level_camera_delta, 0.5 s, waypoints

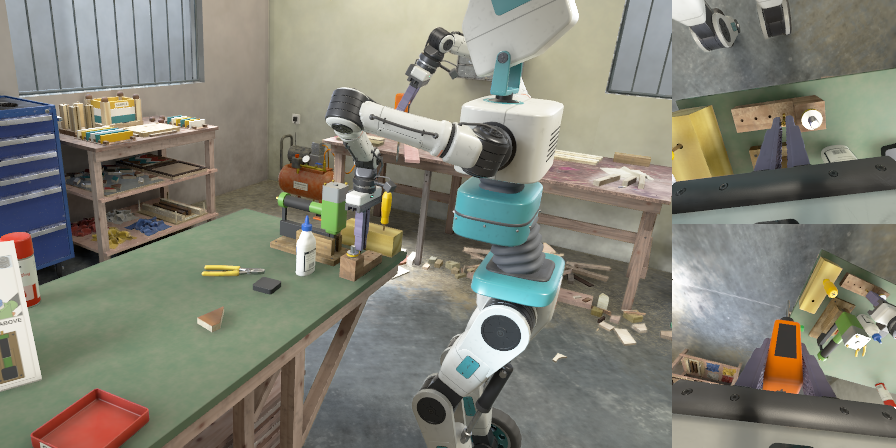R 212 263 1734, -40 91 13, -32 0 -95, 42. L 102 595 1446, 0 100 0, -52 0 -85, 8. Base. Camera 1429, 2 35 94, 100 -5 0

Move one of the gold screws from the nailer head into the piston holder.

R500499500500500500490 L501520499500500500499
